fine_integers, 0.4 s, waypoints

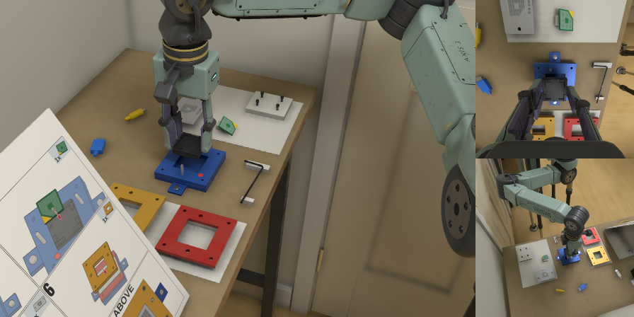R 627 -208 65, 0 0 -100, -97 24 0, 43. Base. Camera 494 461 594, 6 -76 -64, -99 -10 3
62650,-20789,6510,19374,-24680,-8,4292,0,0,0

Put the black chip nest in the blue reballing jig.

62662,-20794,4845,19378,-24694,-20,3337,0,-11,-1
